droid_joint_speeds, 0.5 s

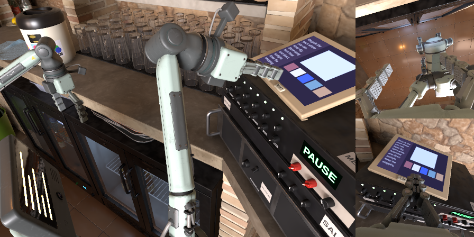R joints 165 33 -108 61 -103 100 -144, 509 -386 304, 76 -51 -41, -54 -84 5, 0. L joints -5 146 49 85 -29 115 -141, 355 215 55, 0 0 -100, 0 -100 0, 116. Torso joints 165. Camera 34 -506 550, 62 49 -61, 58 -81 -6

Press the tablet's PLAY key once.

[-0.09, -0.03, 0.00, 0.06, -0.01, -0.04, 0.13, 1.00, 0.00, 0.00, 0.00, 0.00, 0.00, 0.00, 0.00, 0.00, 0.000]
